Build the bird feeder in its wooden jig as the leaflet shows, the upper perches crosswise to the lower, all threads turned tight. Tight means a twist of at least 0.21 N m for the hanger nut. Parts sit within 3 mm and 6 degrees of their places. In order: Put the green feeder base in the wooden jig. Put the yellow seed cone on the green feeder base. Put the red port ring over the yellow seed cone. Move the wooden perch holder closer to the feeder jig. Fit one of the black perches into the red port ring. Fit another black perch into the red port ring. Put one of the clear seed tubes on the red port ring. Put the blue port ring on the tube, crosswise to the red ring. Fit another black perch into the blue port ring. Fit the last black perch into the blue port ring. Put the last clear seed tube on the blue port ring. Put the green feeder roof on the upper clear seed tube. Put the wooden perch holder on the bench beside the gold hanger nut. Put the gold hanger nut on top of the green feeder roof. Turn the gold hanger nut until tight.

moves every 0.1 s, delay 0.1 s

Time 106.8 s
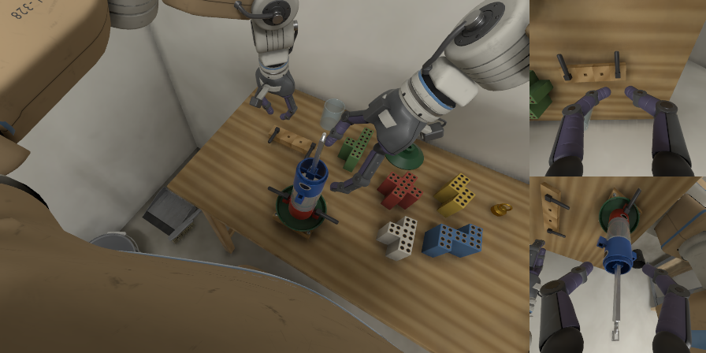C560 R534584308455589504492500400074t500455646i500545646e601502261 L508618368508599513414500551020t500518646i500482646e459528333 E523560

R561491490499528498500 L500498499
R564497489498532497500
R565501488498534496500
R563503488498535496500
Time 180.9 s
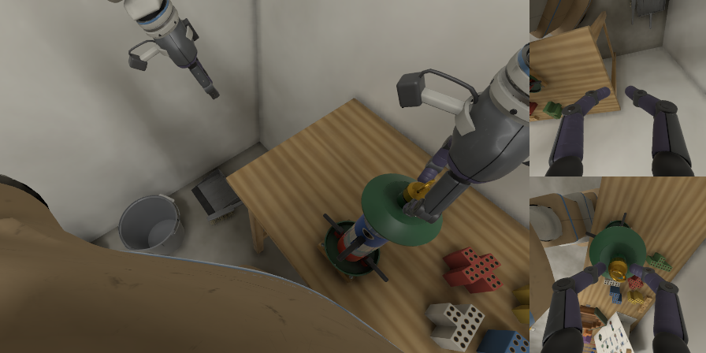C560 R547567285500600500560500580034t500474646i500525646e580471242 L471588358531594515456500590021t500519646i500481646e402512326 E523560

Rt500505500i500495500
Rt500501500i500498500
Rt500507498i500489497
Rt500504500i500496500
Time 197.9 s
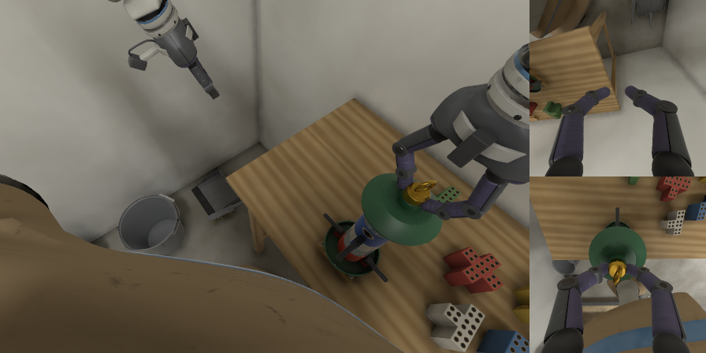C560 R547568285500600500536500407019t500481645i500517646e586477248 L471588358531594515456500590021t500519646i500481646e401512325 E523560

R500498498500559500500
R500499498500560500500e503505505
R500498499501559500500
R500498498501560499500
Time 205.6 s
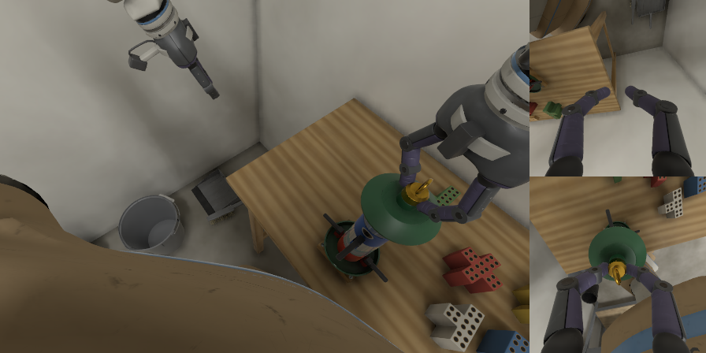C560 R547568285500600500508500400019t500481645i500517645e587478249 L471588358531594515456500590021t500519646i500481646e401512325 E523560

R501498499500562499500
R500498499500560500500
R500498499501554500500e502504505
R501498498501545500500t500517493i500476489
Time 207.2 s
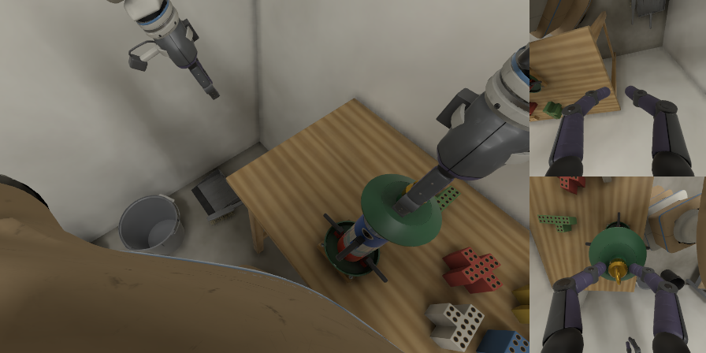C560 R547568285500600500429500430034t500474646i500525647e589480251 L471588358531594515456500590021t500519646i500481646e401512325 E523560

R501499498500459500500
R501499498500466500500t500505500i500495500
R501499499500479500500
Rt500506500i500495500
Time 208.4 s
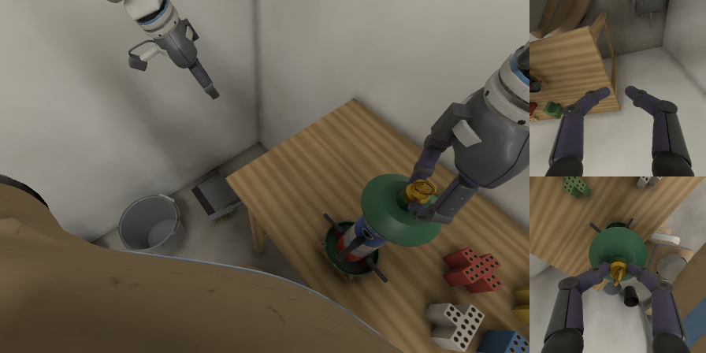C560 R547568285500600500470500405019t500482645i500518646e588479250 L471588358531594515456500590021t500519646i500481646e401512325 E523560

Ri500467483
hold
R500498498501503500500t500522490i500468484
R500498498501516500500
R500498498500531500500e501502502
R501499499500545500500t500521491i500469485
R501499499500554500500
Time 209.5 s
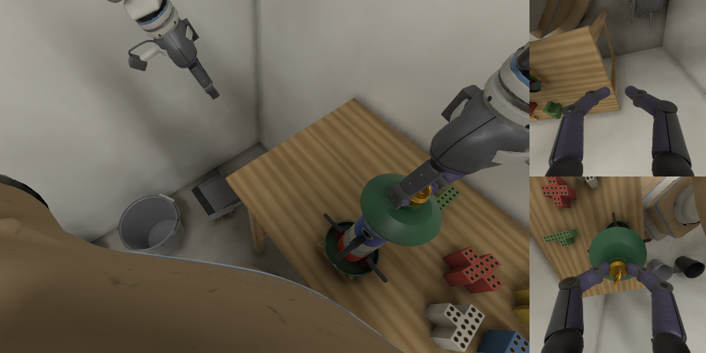C560 R547568285501600500402501482020t500482646i500518646e590482252 L471588358531594515456500590021t500519646i500481646e401512325 E523560

R501498499500551500500t500520491i500470486e502504504
R501499498501543500500
R500499498501526500500
hold
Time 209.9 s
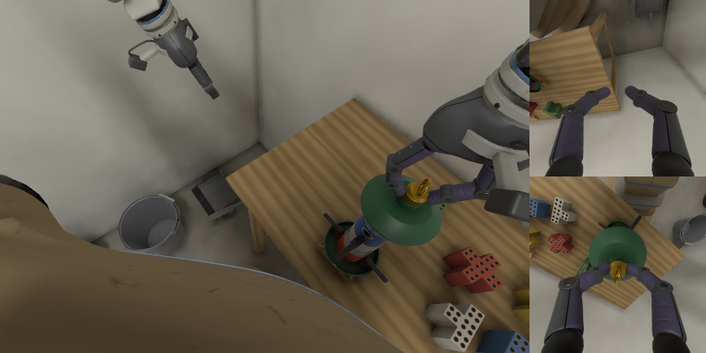C560 R547568285501600500411500546020t500482646i500518646e591483253 L471588358531594515456500590021t500519646i500481646e401512325 E523560

hold
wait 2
Rt500511496i500484494
Rt500501500i500499500
Rt500498500i500502500
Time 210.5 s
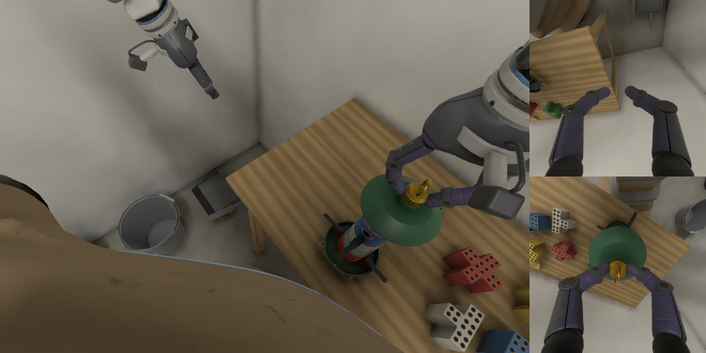C560 R547568285501600500413500549022t500481646i500519646e590483254 L471588358531594515456500590021t500519646i500481646e401512325 E523560

Rt500496500i500504500
Rt500490500i500510500
R501499498t500488499i500511500
Rt500492500i500508500
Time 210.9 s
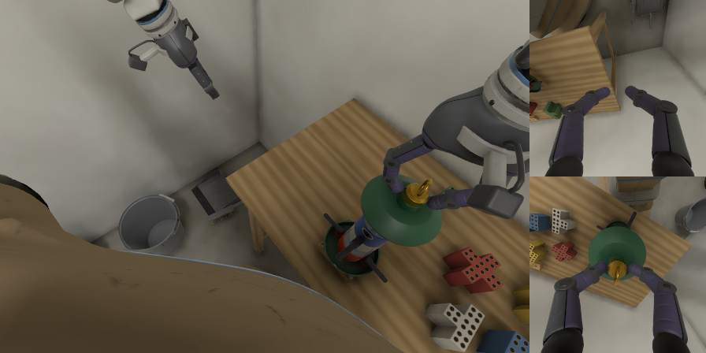C560 R547568285501600500413500550040t500471646i500527647e590483254 L471588358531594515456500590021t500519646i500481646e401512325 E523560

Rt500497500
hold
Rt500501500
R500494499
R500487498
R501476498
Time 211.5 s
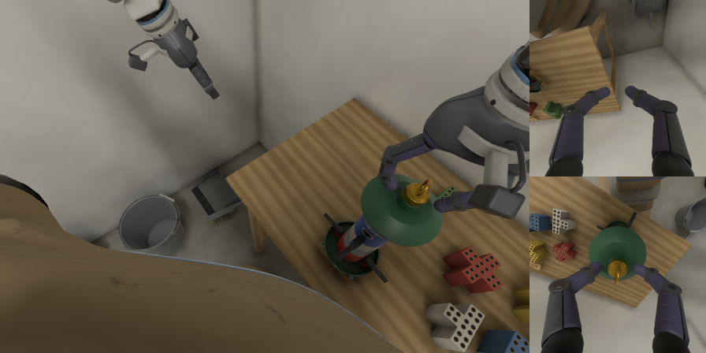C560 R547567285501600500413500550046t500468646i500531647e590482253 L471588358531594515456500590021t500519646i500481646e401512325 E523560

R502466498
R506464496e496481479
R515474492e501482474
R528483486e514489473
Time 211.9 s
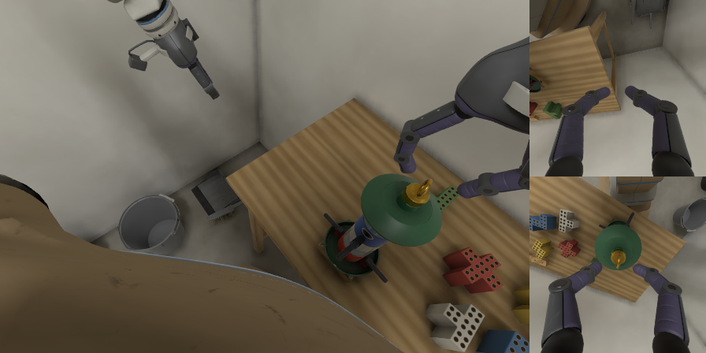C560 R549555285500600501413500550046t500468646i500531647e590476244 L471588358531594515456500590021t500519646i500481646e402512325 E523560

R541490481e526497472
R549492478e531501470
R551494477e529504468
R543495480e522503471
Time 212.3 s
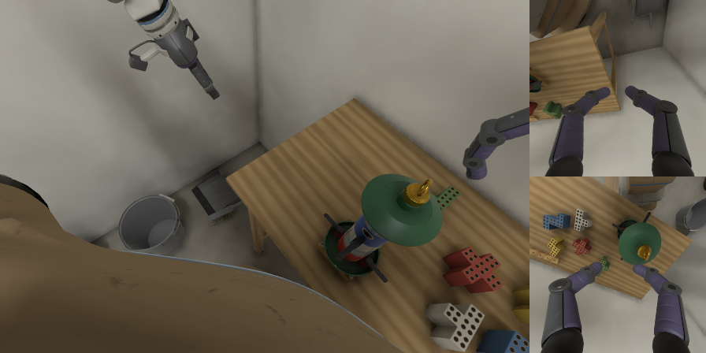C560 R565551277500600501413499550046t500468646i500531647e602476230 L471588358531594515456500590021t500519646i500481646e401512326 E523560

R531496485e510499477
R518497491499500499500e502496486
R507498496e498497495
hold
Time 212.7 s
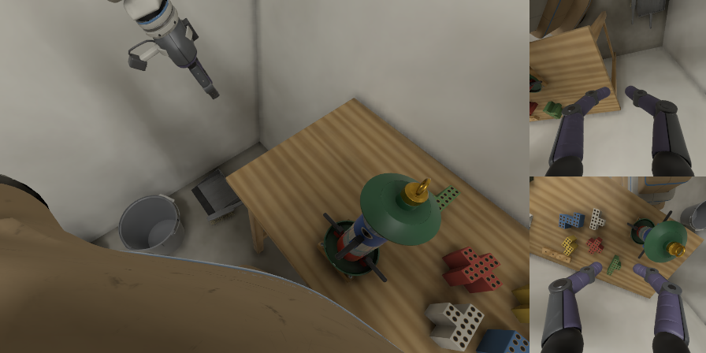C560 R577549272500600500413500550046t500468646i500531647e605475223 L471588358531594515456500590021t500519646i500481646e401512326 E523560

hold
R500499498
hold
hold
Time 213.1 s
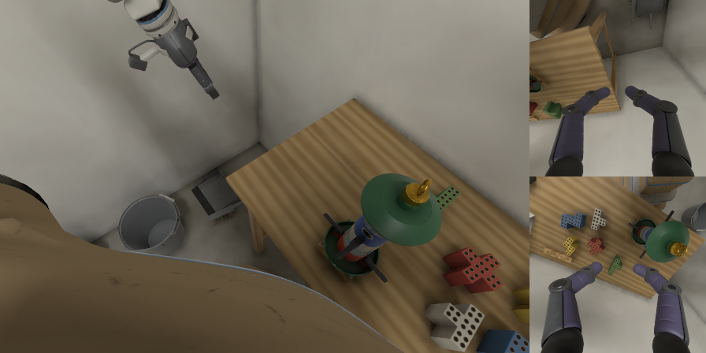C560 R577549272500600500413500550046t500469646i500531647e605475223 L471588358531594515456500590021t500519646i500481646e401512326 E523560

hold
hold
hold
hold
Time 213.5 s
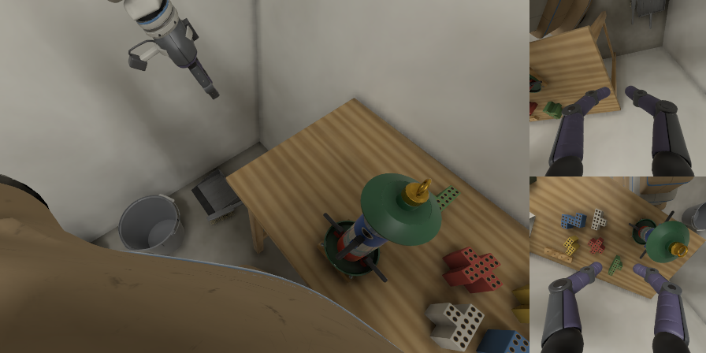C560 R577549272500600500413500550046t500469646i500531647e605475223 L471588358531594515456500590021t500519646i500481646e401512326 E523560

hold
hold
hold
hold
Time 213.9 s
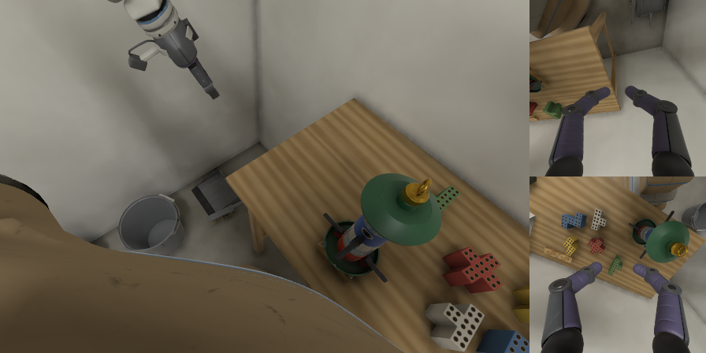C560 R577549272500600500413500550046t500469646i500531647e605475223 L471588358531594515456500590021t500519646i500481646e401512326 E523560

done
